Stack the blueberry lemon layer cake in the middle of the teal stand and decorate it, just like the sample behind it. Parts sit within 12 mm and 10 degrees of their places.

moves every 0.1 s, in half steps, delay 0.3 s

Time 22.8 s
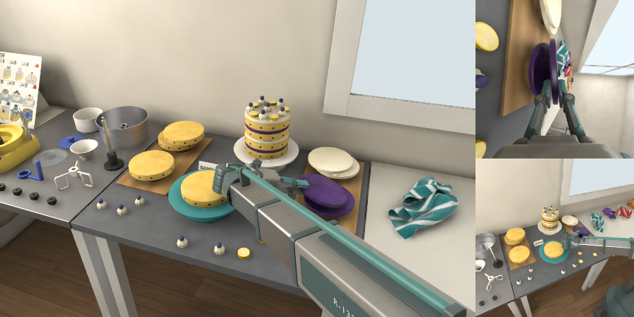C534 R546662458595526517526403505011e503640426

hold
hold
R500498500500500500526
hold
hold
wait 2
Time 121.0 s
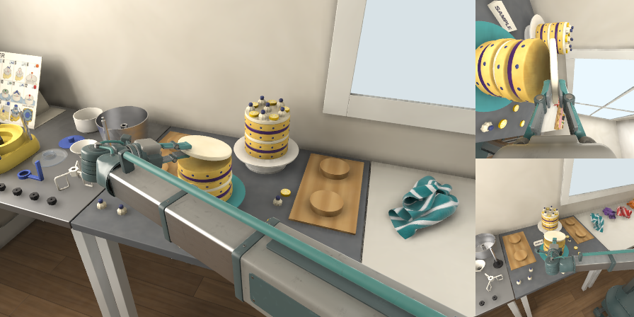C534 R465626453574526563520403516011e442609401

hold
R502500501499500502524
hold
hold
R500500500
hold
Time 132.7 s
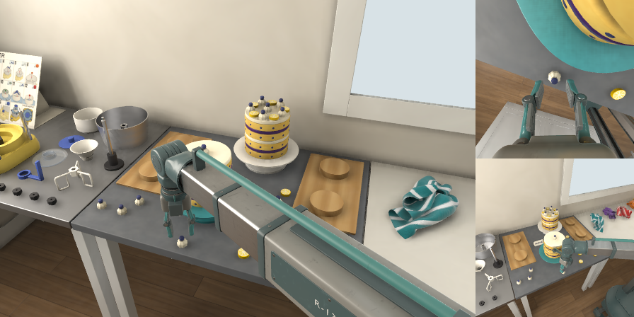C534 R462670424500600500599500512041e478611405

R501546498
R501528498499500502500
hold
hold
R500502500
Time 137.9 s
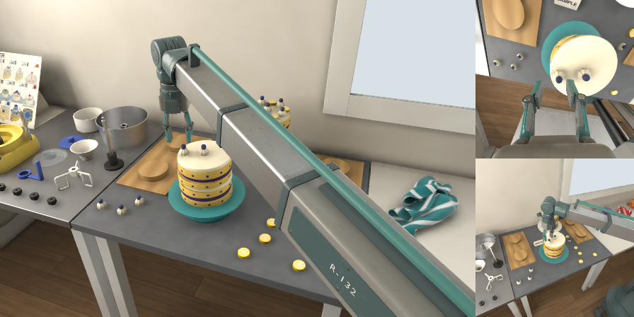C534 R460621463500600500600500492041e474569442

R422602515500532500500
R432614513500532500500
R438620510502532501500
R442620507502532501500
R444620504503532499500
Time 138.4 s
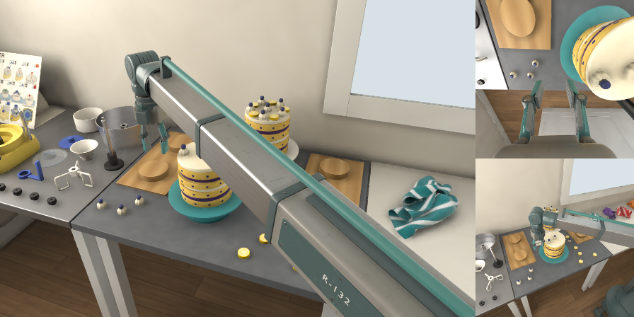C534 R442633466500600499595499470041e458577447

R444618504503532499500
R443612501502532501500
R451592499502528501500
R462568498500520500500
R480540499500512500500
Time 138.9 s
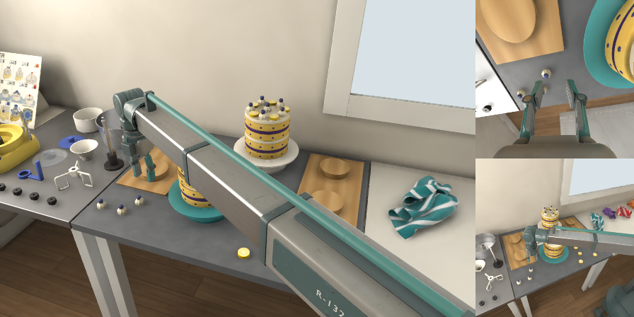C534 R430658468501600500586499449041e446599448

R489518499
hold
hold
hold
R501522498
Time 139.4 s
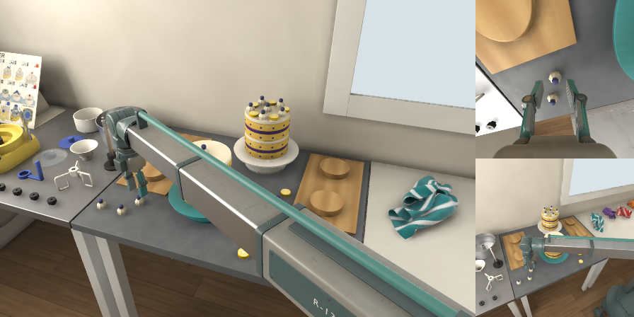C534 R424670468500600500579500439041e439611449

R502542496
R503554495
R500548496
R499530497
hold
R500506500
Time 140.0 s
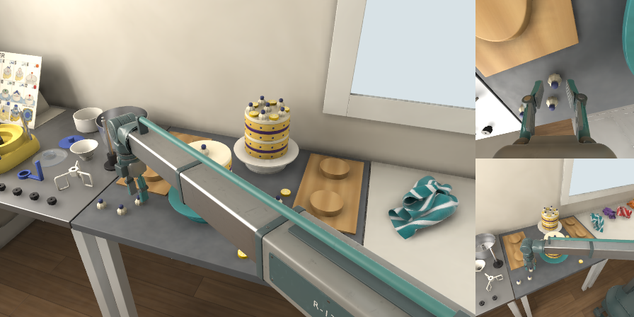C534 R424675467500600500579500439041e439616448

hold
hold
R500500500500500500484
hold
hold
hold
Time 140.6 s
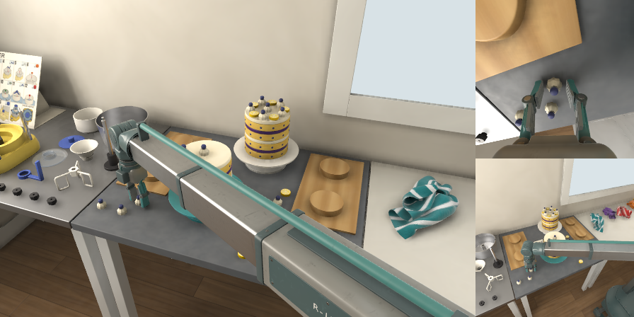C534 R424679467500600500579500439041e439619448

hold
hold
R503490499
R503472499
R508446493
R519420485
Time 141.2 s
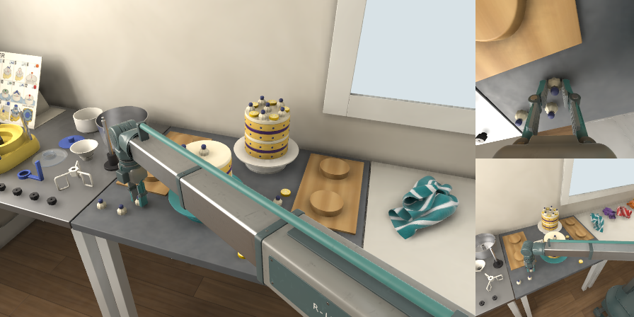C534 R424679467500600500579500439026e439619448

R533400477
R545388472
R553384469
R562384469
R569386469
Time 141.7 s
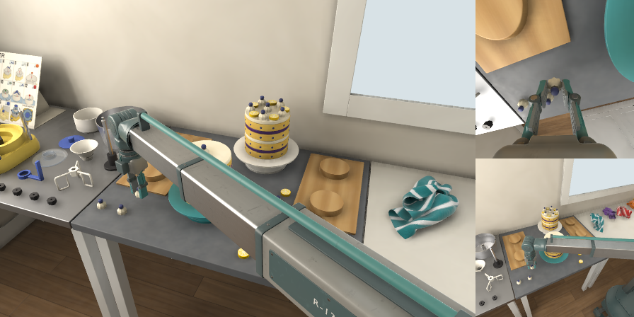C534 R426667465500600500579500439026e442609446

R577390471
R583394472
R591400474
R598408477
R607418482
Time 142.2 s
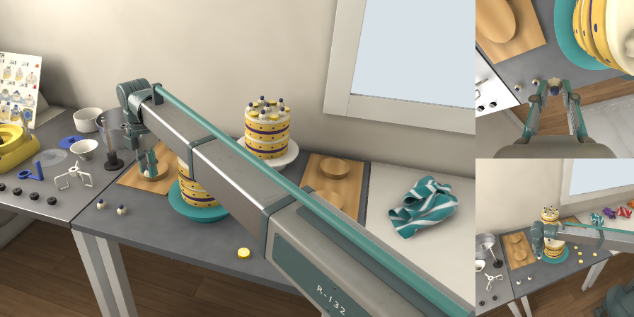C534 R439643459500600500579500439026e454588439

R614428486
R623442491
R627460495
R631480502500500500500
R618502504
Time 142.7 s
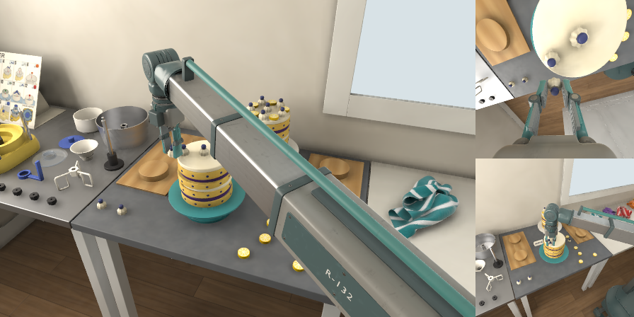C534 R460624454500600500579500439026e473571433

R592520506
R558536506
R529550504
R512552502
R504544502
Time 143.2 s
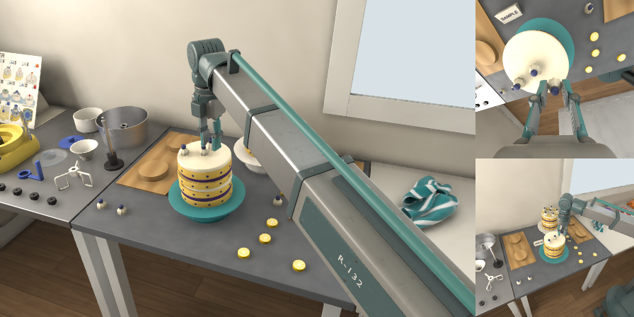C534 R485620454499600500579501439026e496568432

R502528501
R500516500
hold
hold
hold
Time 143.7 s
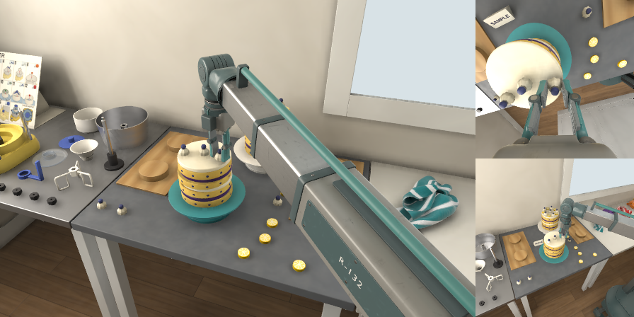C534 R489630454500600500579500439026e499576432

R500500500500500500519
hold
hold
hold
hold
hold
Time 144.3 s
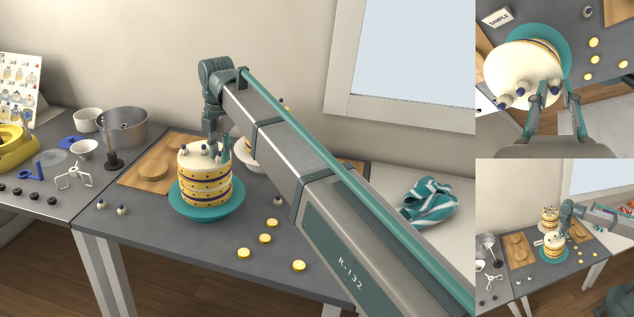C534 R489630454500600500579500439030e499577432

R500496500
R500478500
R502458501
R514450503500504500500
R532456508500508500500
R559480509500516500500
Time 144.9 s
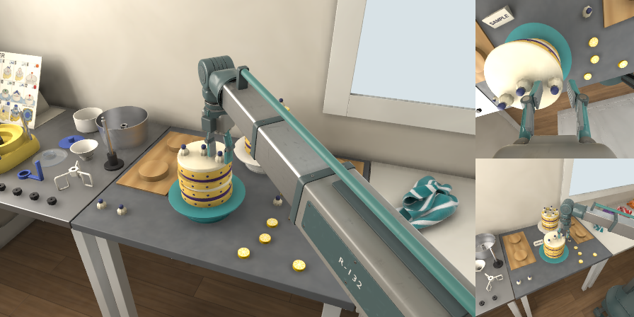C534 R489630454500600500579500439045e499576432

R583508506500524500500
R595548496500532500500
R595580487500536500500
R585604477500534500500
R573616469500532500500
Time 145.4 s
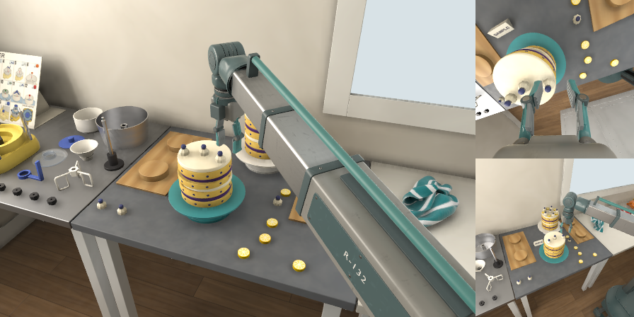C534 R497623455500600500574500433045e506570433

R564622464500528500500
R558626463500526500500
R554626463501524498500
R550622466501522498500
R543604471501518498500
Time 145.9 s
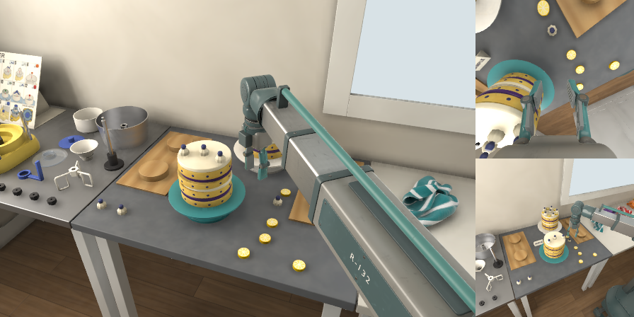C534 R514643451499600500557500418045e522588427

R534580479500512500500
R520548488
R508522493
R502506496500502500500
hold
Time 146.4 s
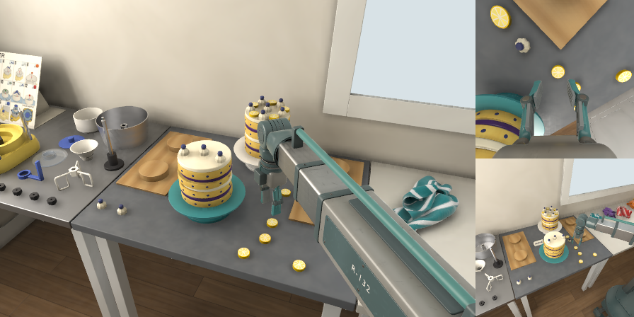C534 R524667444500600500544500410045e531608420

R500500500
hold
R500512500
R501534498
R500550496
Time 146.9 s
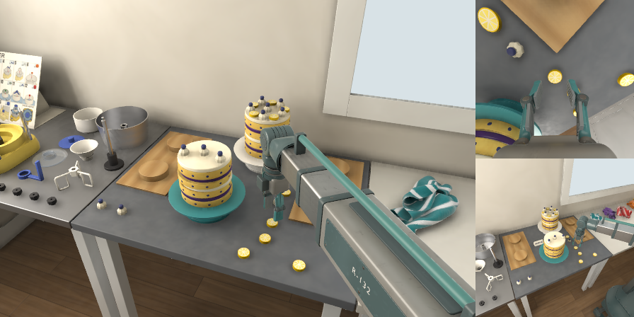C534 R525670443500600500542500409045e532611419

R500554496498498499500
R499540497
R500524500
R500510500500500500500
hold
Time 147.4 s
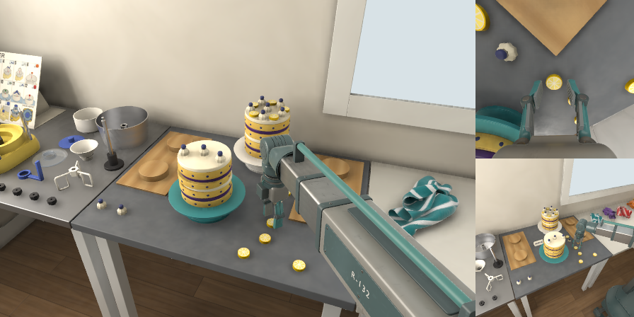C534 R525677443500600500543500410045e532616419

hold
hold
R500500500500500500485
hold
hold
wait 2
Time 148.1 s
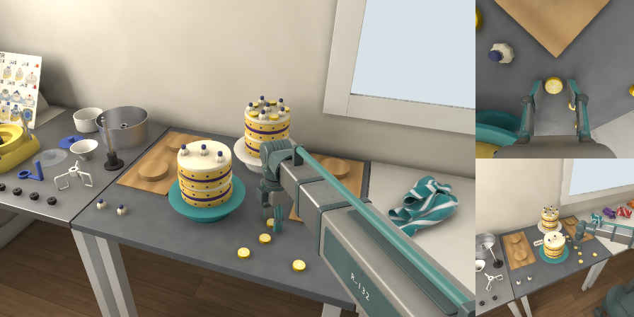C534 R525679443500600500543500410045e532619419

hold
R500490500
R500476500
R495454497500502500500
R483436493500504500500
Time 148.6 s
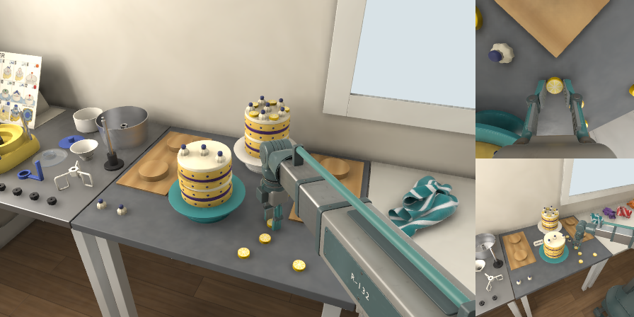C534 R525679443500600500543500410030e532619419

R470416488500506500500
R457398486500508500500
R448386486500508500500
R443382488500508500500
R438384489500508500500
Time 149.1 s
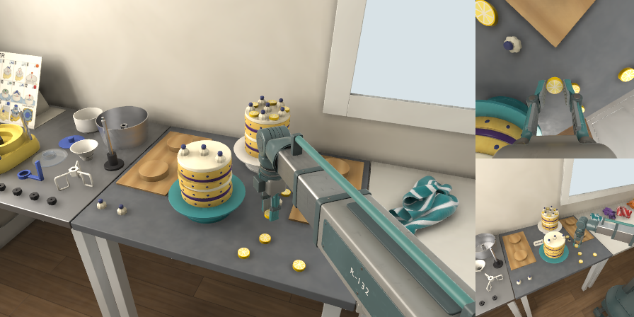C534 R522667442500600500541500409030e530610418

R433384494500508500500
R427386497500508500500
R424390502
R417396508499506502500
R412402516499508502500
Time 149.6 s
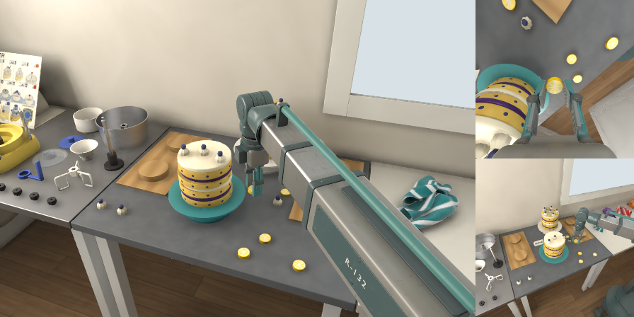C534 R510643440500600500535500406030e520590416

R405418529499508502500
R406442541500508500500
R417472544
R437504541500504500500
R460530528
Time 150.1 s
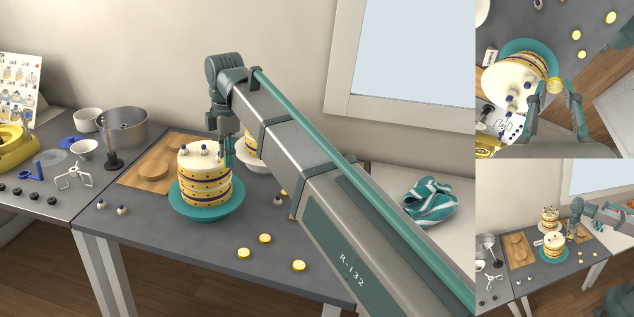C534 R492623443500600500531500405030e505572420

R480550516
R492554507
R499544502
R500530500
hold
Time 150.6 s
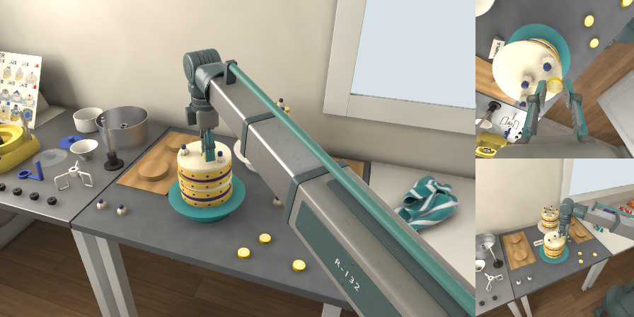C534 R481626449500600500528500404030e493572428

hold
hold
hold
R500500500500500500515
hold
hold
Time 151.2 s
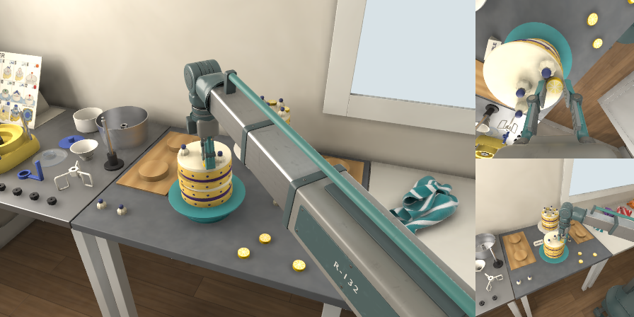C534 R481631449500600500528500404030e493577428

hold
hold
hold
R500488500
R500468500
R504454493
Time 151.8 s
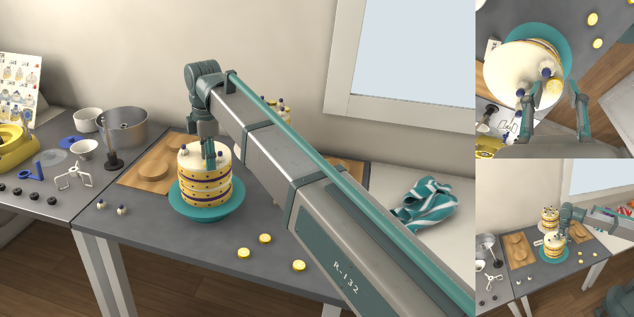C534 R481631449500600500528500404046e493577428

R510450481500496500500
R523470458499492502500
R536496428499486502500
R546532409499482502500
R548566406499476502500
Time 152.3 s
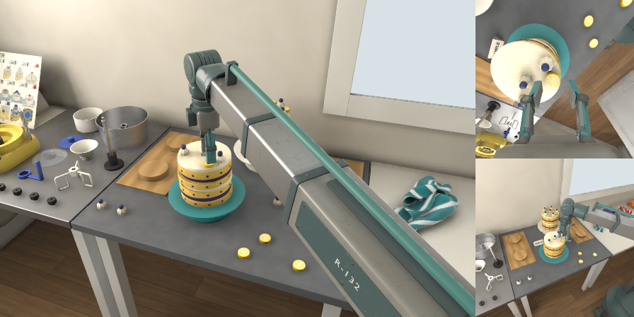C534 R482624448500600500529500404046e494572427

R544592413500474500500
R540610424500472500500
R540618433500472500500
R542624443500470500500
R545624449501470498500
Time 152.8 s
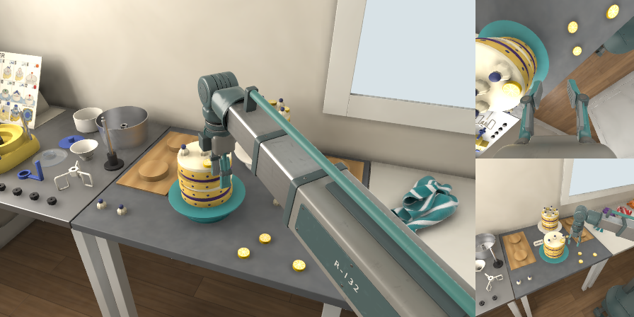C534 R491634430499600500543500410046e503578411

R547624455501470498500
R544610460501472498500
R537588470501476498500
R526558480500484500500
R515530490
